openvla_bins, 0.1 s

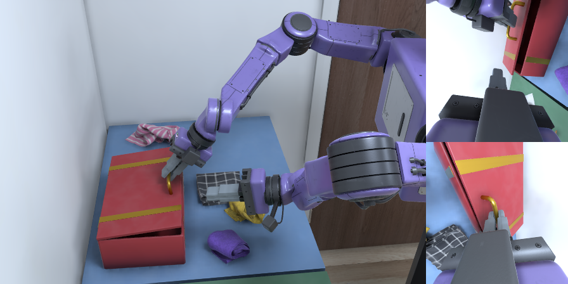R -111 78 1166, -60 67 44, -80 -47 -38, 9. L -1 116 1036, -97 8 23, 19 82 54, 0. Base. Camera 890, -2 -82 -57

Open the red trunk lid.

124 122 123 128 124 131 18 128 128 128 128 128 128 0 128 128 128
